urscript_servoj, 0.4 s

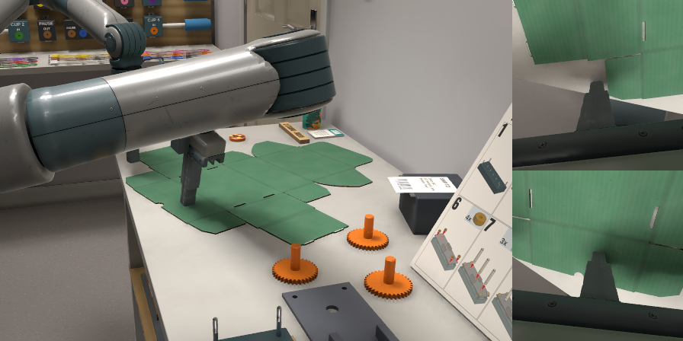R joints 102 21 -105 114 -81 61 -99, 497 27 16, -4 25 -97, 15 -96 -26, 0. L joints 123 49 -125 130 101 -70 82, 462 250 41, 0 0 -100, 16 -99 0, 0. Torso joints 528. Base. Camera 63 -997 501, 47 81 -36, 87 -50 1
servoj([1.7879, 0.3737, -1.8278, 1.9884, -1.4159, 1.0731, -1.7353]) # right
rq_move(255) # right
servoj([2.1391, 0.8490, -2.1810, 2.2679, 1.7574, -1.2202, 1.4335]) # left
rq_move(255) # left
set_torso([0.528])
set_base([0.000, 0.000, 0.0000])

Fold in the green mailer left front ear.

servoj([1.7794, 0.3723, -1.8349, 1.9866, -1.4241, 1.0688, -1.7343]) # right
servoj([2.0553, 0.8331, -2.1307, 2.2668, 1.7035, -1.2262, 1.4810]) # left
set_torso([0.527])
